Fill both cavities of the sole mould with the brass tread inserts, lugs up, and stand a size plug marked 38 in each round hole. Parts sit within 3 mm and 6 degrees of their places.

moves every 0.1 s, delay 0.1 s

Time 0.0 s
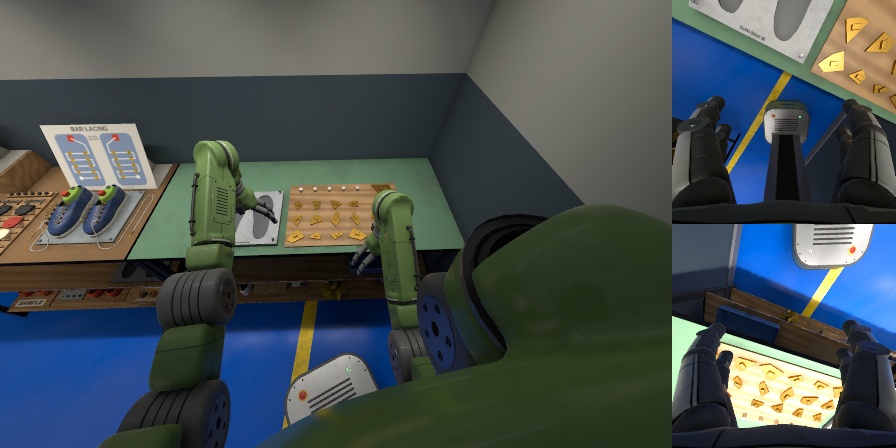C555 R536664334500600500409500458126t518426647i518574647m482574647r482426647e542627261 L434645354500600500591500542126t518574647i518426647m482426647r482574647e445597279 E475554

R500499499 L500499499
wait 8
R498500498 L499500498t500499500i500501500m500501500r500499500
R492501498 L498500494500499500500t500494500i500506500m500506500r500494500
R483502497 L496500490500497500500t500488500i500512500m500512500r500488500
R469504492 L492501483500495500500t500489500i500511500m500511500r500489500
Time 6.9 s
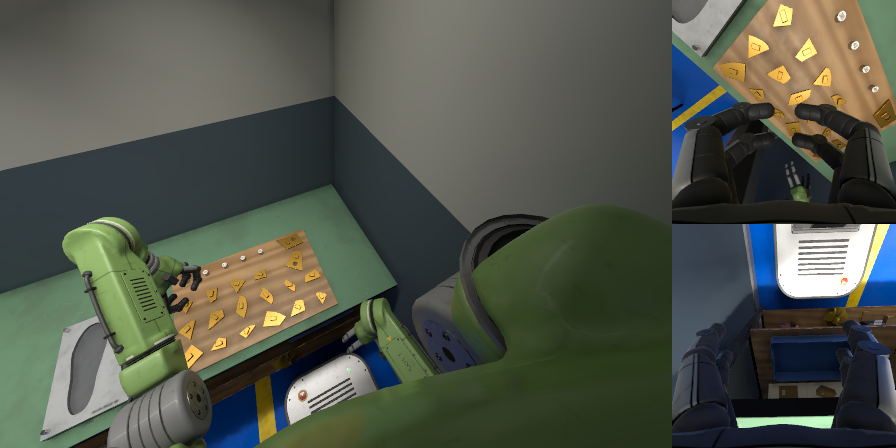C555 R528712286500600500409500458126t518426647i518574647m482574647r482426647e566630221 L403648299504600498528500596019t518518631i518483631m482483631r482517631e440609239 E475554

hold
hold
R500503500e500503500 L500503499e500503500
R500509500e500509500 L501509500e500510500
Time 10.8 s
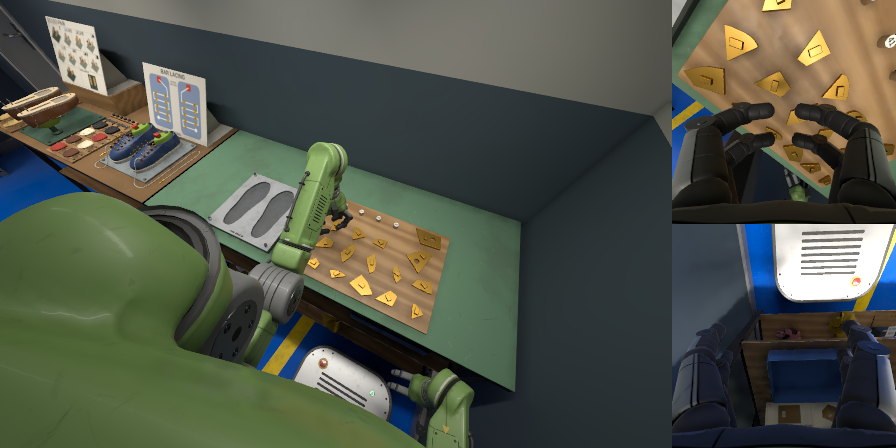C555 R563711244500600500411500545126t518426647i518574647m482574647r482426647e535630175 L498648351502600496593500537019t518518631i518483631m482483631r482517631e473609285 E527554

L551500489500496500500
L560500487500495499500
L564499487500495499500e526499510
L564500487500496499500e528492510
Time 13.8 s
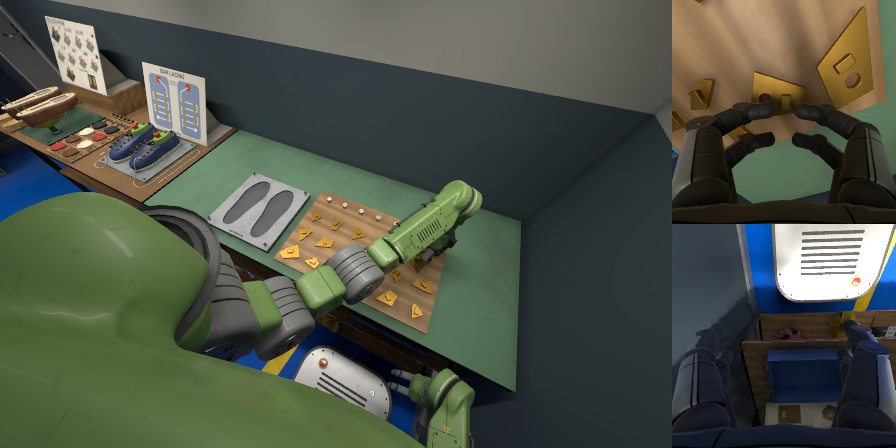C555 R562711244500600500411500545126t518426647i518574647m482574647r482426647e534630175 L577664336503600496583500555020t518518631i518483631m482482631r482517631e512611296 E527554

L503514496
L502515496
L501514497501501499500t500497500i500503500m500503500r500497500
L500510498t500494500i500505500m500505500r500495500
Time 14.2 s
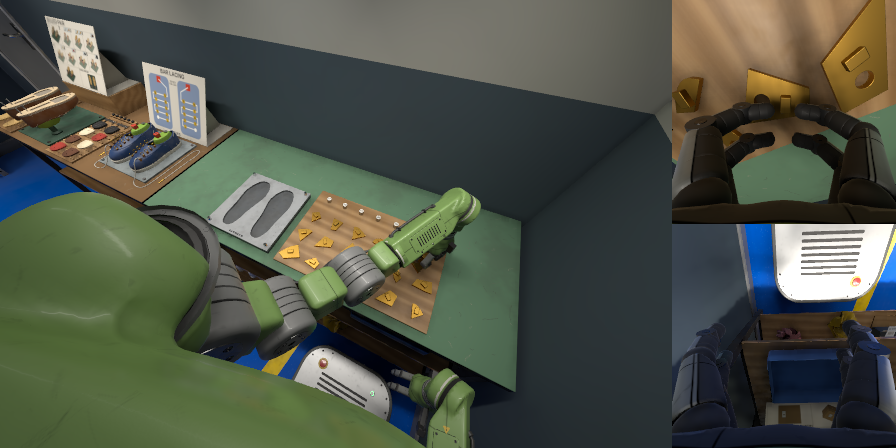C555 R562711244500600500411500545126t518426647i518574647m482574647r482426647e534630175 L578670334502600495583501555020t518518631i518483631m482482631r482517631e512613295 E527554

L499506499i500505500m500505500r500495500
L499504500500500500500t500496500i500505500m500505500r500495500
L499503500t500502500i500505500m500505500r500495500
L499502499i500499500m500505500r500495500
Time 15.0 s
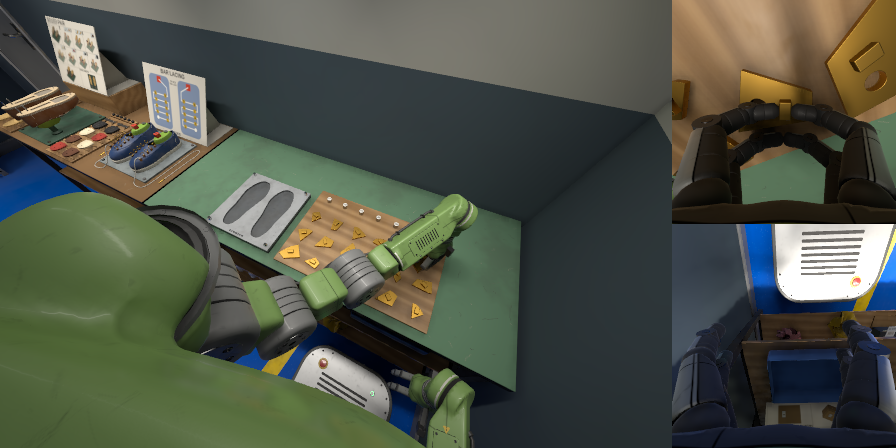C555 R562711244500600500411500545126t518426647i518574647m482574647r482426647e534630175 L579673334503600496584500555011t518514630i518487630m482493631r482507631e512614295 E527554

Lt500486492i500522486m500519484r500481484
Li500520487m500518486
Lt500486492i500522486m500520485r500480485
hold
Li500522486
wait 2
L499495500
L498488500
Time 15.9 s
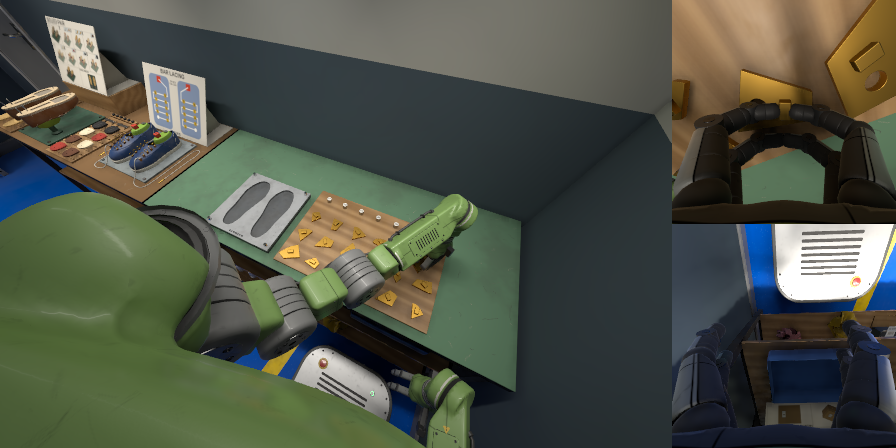C555 R562711244500600500411500545126t518426647i518574647m482574647r482426647e534630175 L579673334503600496584500555007t518512630i518489630m482494630r482506630e512614295 E527554

L493479502500498500500
L486474505500495500500
L474478510500490500500
L462487515500486500500
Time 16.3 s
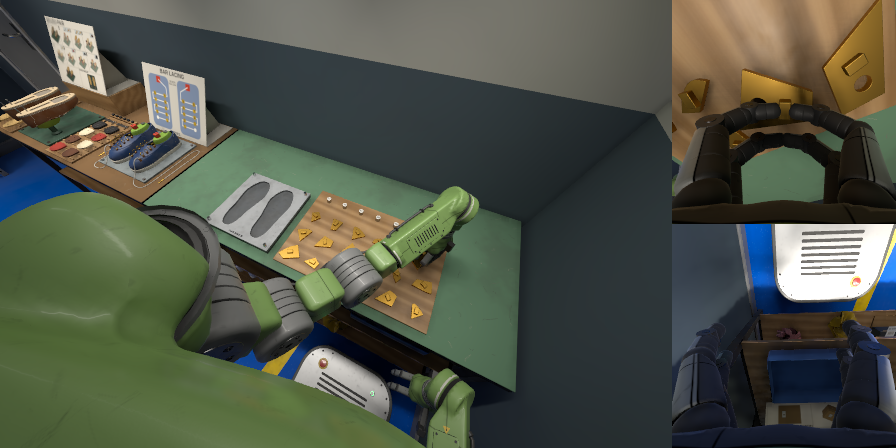C555 R562711244500600500411500545126t518426647i518574647m482574647r482426647e534629175 L576666335503600496582500558007t518512630i518489631m482494630r482506630e510613295 E527554

L450495521499482501500
L442498525499479501500
L439498526499477501500
L438498526500477501500
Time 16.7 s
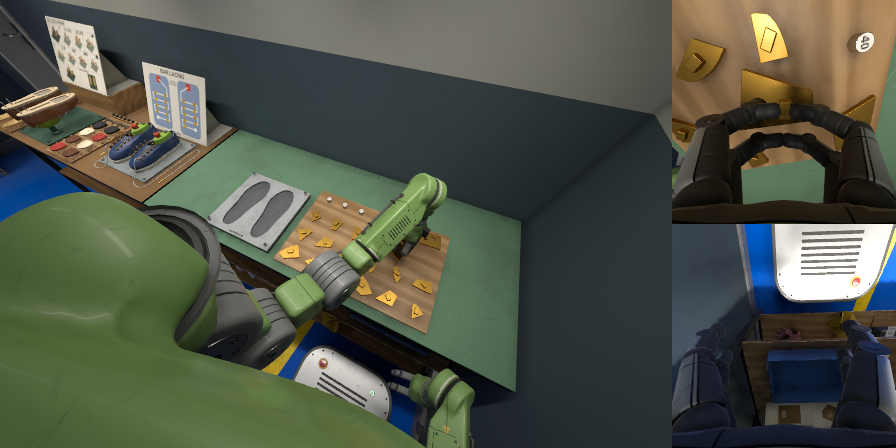C555 R562711244500600500411500545126t518426647i518574647m482574647r482426647e534630175 L556663344504600497564500577007t518512630i518489631m482494630r482506630e498617295 E527554

L437499526500477501500
L437499527499477502500
L437499527499476502500
L436499527499476501500
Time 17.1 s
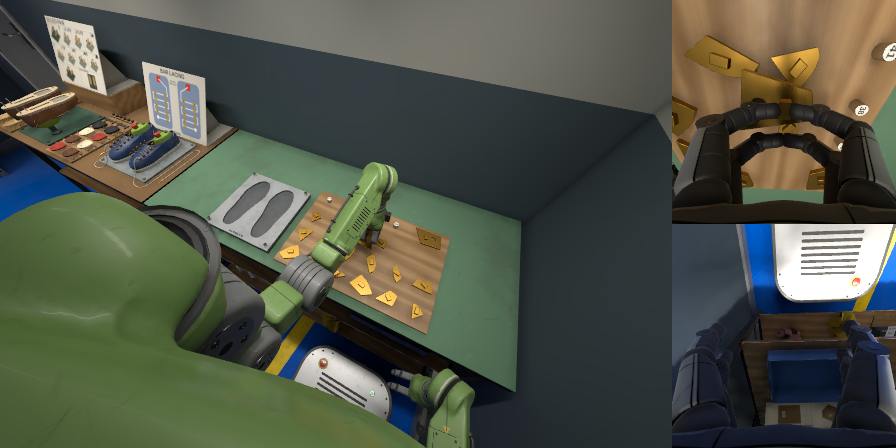C555 R562711244500600500411500545126t518426647i518574647m482574647r482426647e534630175 L530663355505600497535501594007t518512630i518489631m482494630r482506630e485620295 E527554

L435499527500477501500
L435498527500477501500
L435498527499476501500
L435498527499476501500
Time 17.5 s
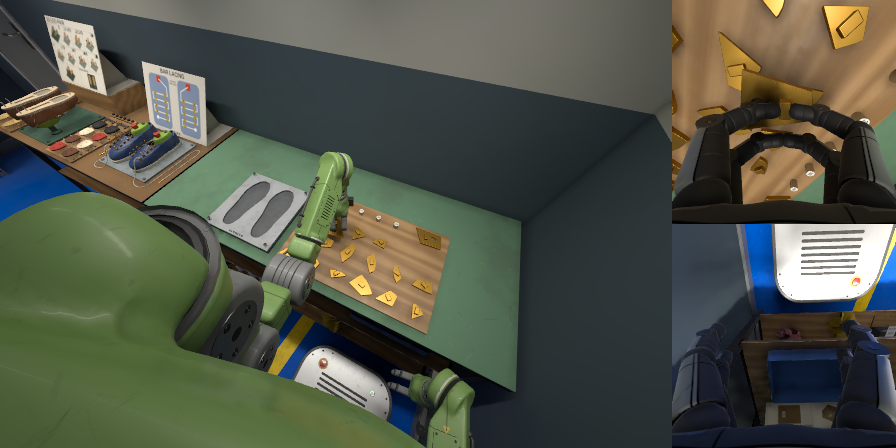C555 R563711244500600500411500545126t518426647i518574647m482574647r482426647e534630175 L502664367506600498500502600007t518512630i518489631m482494630r482506630e475621297 E527554

L434498527500477502500
L434499526500477502500
L434498526500476501500
L434498527500476501500i500522483
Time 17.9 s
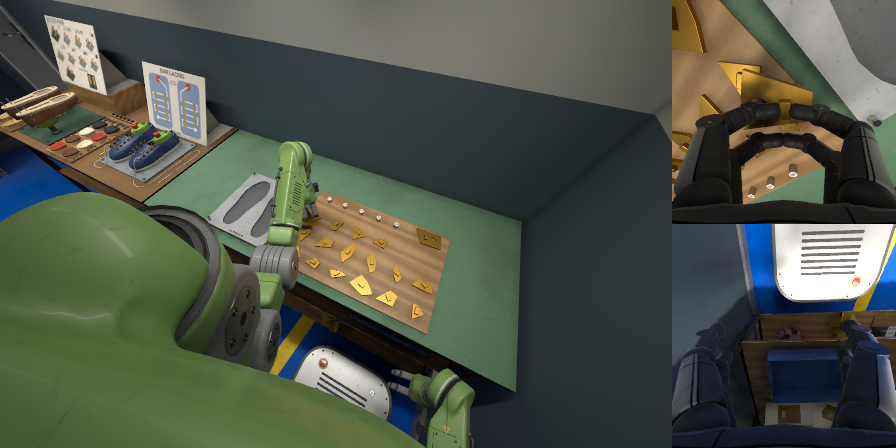C555 R563711244500600500411500545126t518426647i518574647m482574647r482426647e535630175 L474664379506600499466503594007t518512630i518489631m482494630r482506630e467620305 E527554

L434498526500477501500
L433497526500477501500
L433497525501477500500
L434497525501477500500
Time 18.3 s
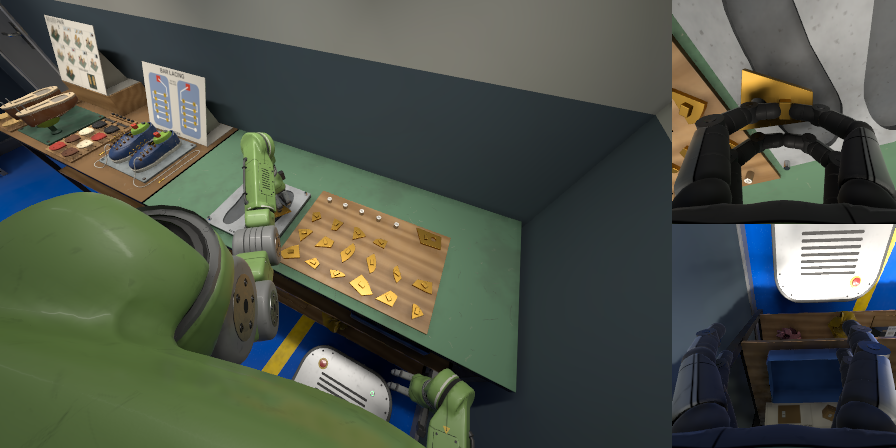C555 R563711244500600500411500545126t518426647i518574647m482574647r482426647e535630175 L450664389506600499439505579007t518512630i518489631m482494630r482506630e455615316 E527554

L439497522501478501500
L447496519501481501500
L460497514501486501500
L473498509501491501500
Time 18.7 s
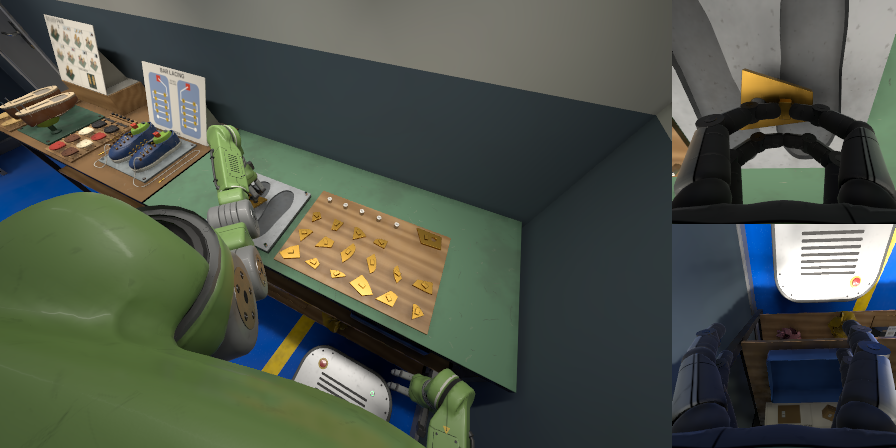C555 R563711244500600500411500545126t518426647i518574647m482574647r482426647e535629175 L420664400507600501415506553007t518512630i518489631m482494630r482506630e442606327 E527554

L486502504501495501500
L495504501
L500503500
hold
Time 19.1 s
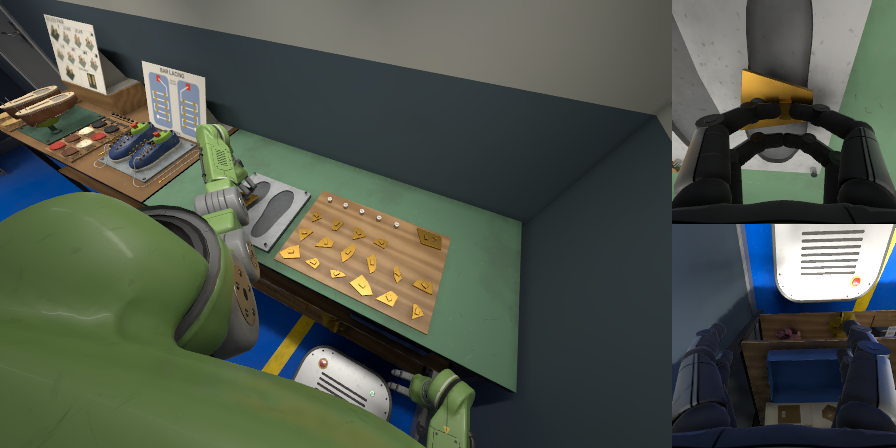C555 R563711244500600500411500545126t518426647i518574647m482574647r482426647e535629175 L412666403506600502411505545007t518512630i518489631m482494630r482506630e438602330 E527554

hold
hold
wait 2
L501497497
L502496497
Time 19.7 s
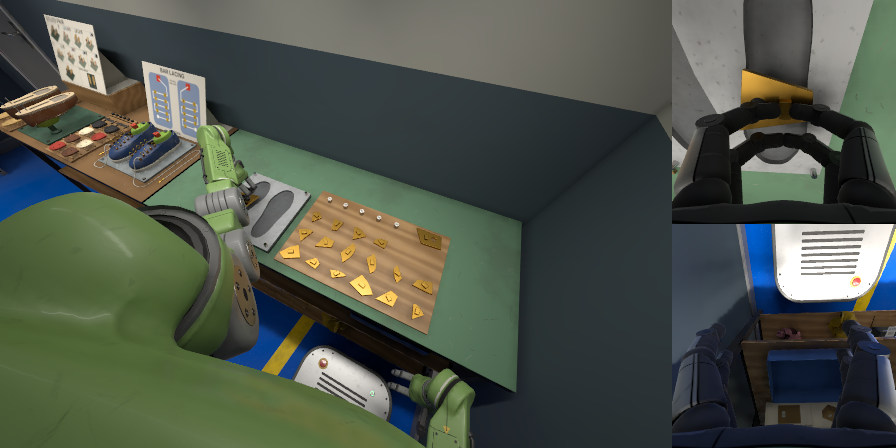C555 R563711244500600500411500545126t518426647i518574647m482574647r482426647e535629175 L412666403506600502411504545007t518512630i518489631m482494630r482506630e438602330 E527554

hold
hold
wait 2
L501498498
hold
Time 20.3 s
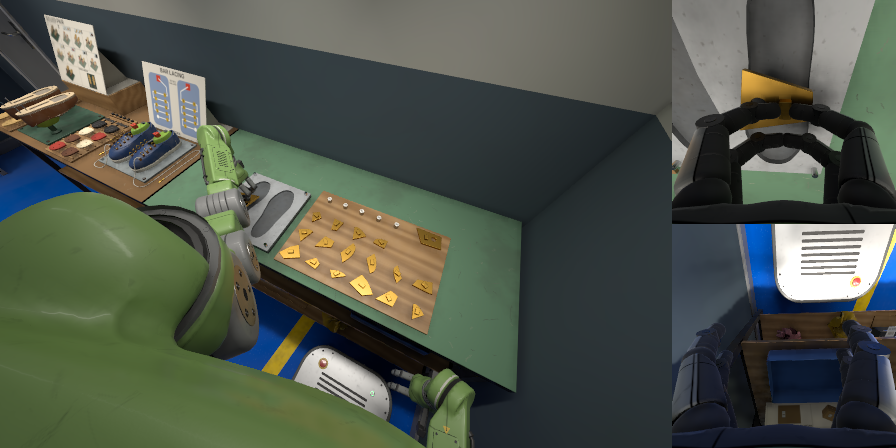C555 R563711244500600500411500545126t518426647i518574647m482574647r482426647e535629175 L413666403506600502411504545007t518512630i518489631m482494630r482506630e438603330 E527554

hold
hold
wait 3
L501503500
L502508501501499499500
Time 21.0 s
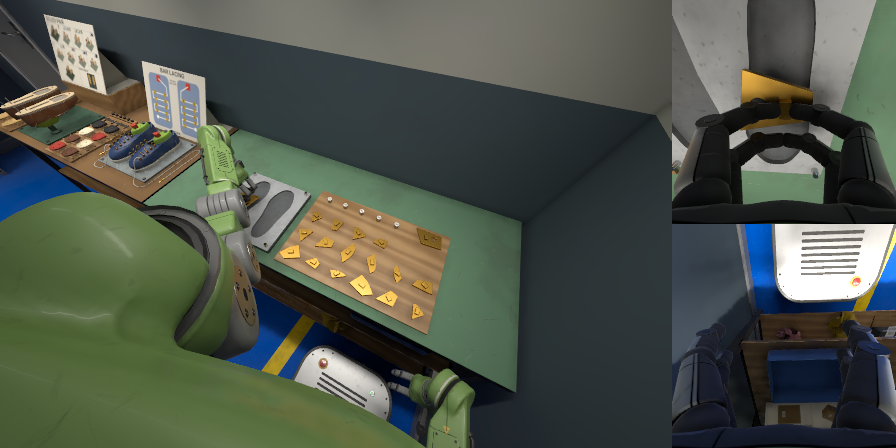C555 R563711244500600500411500545126t518426647i518574647m482574647r482426647e535629175 L413666403506600502411504545007t518512630i518489631m482494630r482506630e438603330 E527554

L502507500
L501503498
L500502498
L500503498
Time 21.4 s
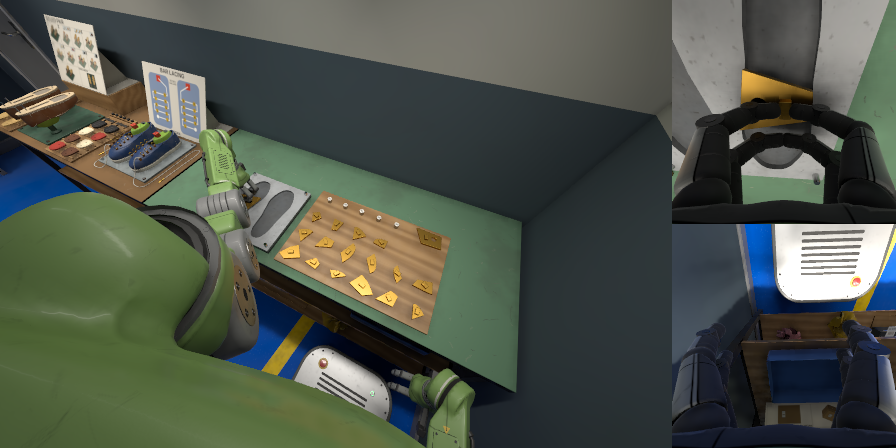C555 R563711244500600500411500545126t518426647i518574647m482574647r482426647e535629175 L413670403507600503410505544007t518512630i518489631m482494630r482506630e438604330 E527554

hold
L501499499
hold
hold
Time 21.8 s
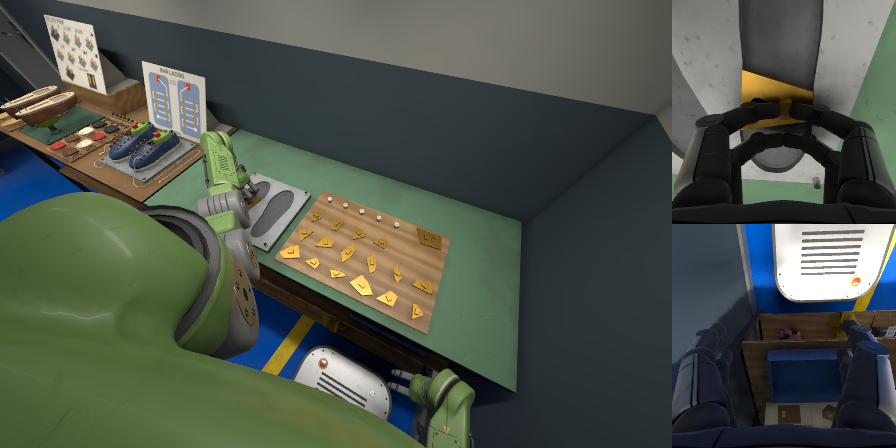C555 R563711244500600500411500545126t518426647i518574647m482574647r482426647e535629175 L413671403507600503410505544007t518512630i518489631m482494630r482506630e438604330 E527554

hold
L500499496
L499500495
L499501496
L500501498t500490495i500518488m500515490r500484490
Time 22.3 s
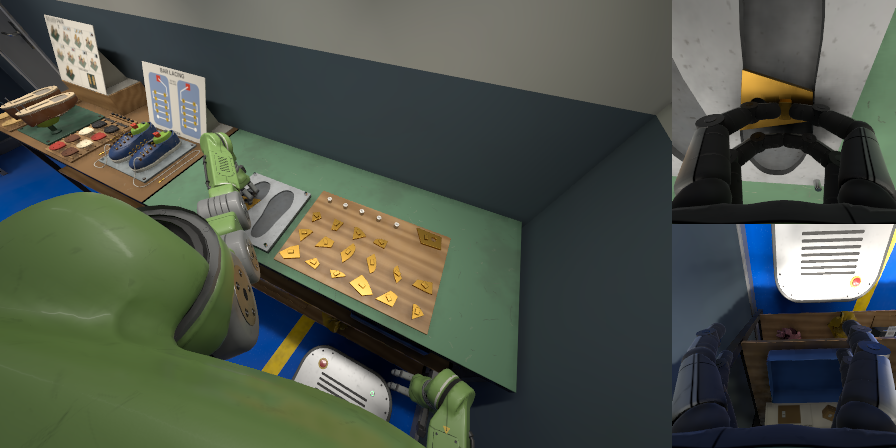C555 R563711244500600500411500545126t518426647i518574647m482574647r482426647e535630175 L413672403507600503410505544007t518512630i518489631m482494630r482506630e438605329 E527554

Lt500497498i500507496m500506497r500494497
Lt500501500i500500501m500499500r500501500
Lt500501500i500499500
Lt500502500i500498500m500498500r500502500
Lt500502499i500498499m500498499r500502499
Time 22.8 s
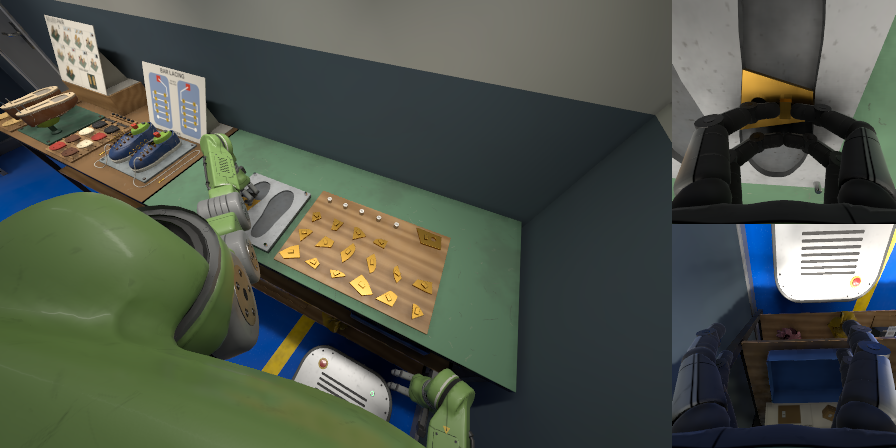C555 R563711244500600500411500545126t518426647i518574647m482574647r482426647e535630175 L413672403507600503410505544010t518514631i518488631m482493630r482507630e438605329 E527554

Lt500505500i500495499m500494500r500506500
Lt500504500m500493500r500508500
Lt500501501i500498500m500494501
Lr500504501
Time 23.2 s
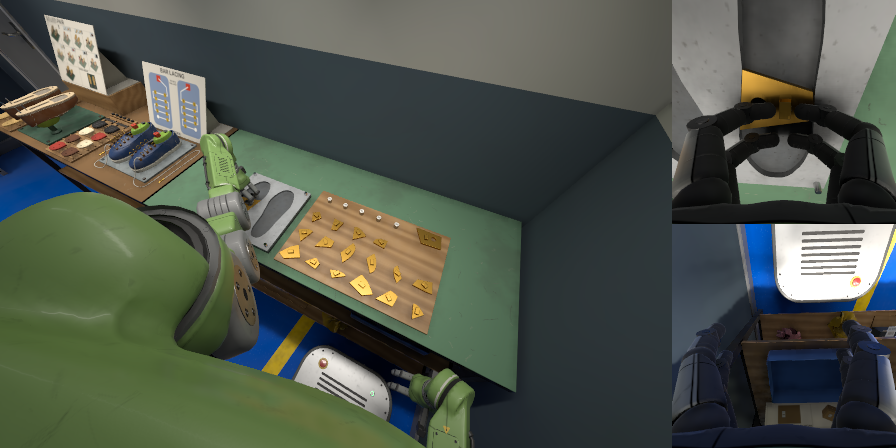C555 R563711244500600500411500545126t518426647i518574647m482574647r482426647e535630175 L413672403507600503410505544019t518518630i518483630m482487630r482513630e438605329 E527554

L500498498
L501493498
L503487498500501500500t500501500i500499500m500498500r500502500
L510483496500505500500
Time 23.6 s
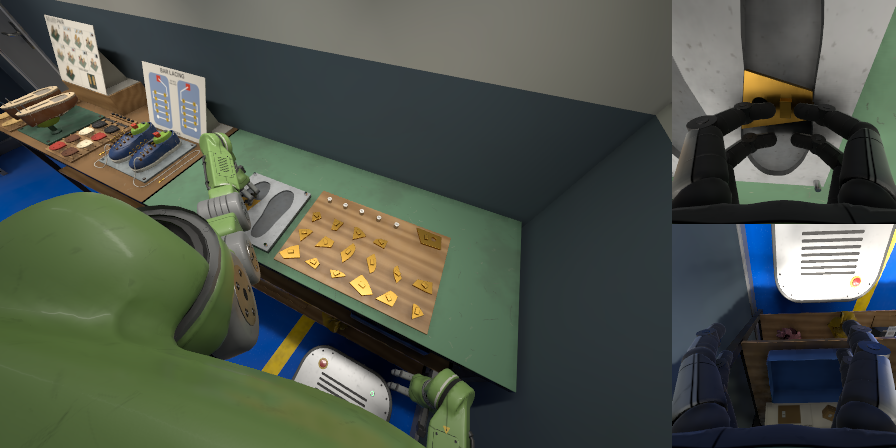C555 R563711244500600500411500545126t518426647i518574647m482574647r482426647e535630175 L413670402507600503411505544018t518517631i518484631m482485630r482516631e438605329 E527554

L520484491500509500500m500498500
L534489486500515501500
L546496482500520501500
L556499478500524500500
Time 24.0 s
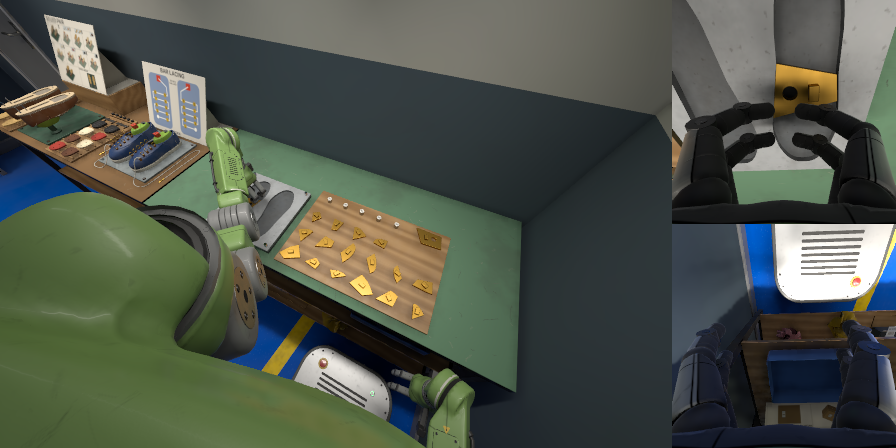C555 R563711244500600500411500545126t518426647i518574647m482574647r482426647e535630175 L424665398506600503420503559019t518518631i518483631m482483631r482517631e443609325 E527554

L561499475499527500500
L564500473499529500500
L564500474499529500500
L563500473499529500500
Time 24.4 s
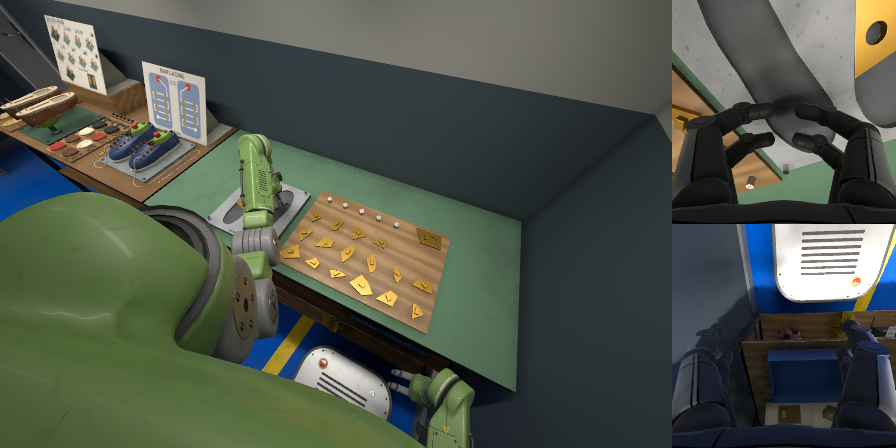C555 R563711244500600500411500545126t518426647i518574647m482574647r482426647e535630175 L450665388506600501449502586020t518518631i518483631m482482631r482518631e456618314 E527554

L563500473500530500500
L563500473500529499500
L562500473499529499500
L561500473499529499500
